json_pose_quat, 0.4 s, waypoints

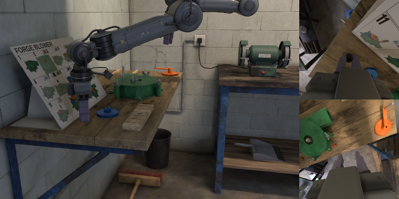R 261 -242 1071, 12 -1 -99, -8 -100 0, 40. L 358 445 890, 0 0 -100, 58 -82 0, 20. Base. Camera -130 1231 1217, 30 -91 -29, -95 -32 0
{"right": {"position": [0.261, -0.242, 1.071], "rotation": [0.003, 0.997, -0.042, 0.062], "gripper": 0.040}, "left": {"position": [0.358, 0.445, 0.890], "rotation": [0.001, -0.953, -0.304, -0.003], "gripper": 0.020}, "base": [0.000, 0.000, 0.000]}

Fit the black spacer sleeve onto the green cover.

{"right": {"position": [0.261, -0.242, 1.070]}, "left": {"position": [0.372, 0.322, 0.994], "rotation": [0.001, -0.987, -0.163, -0.001], "gripper": 0.000}}
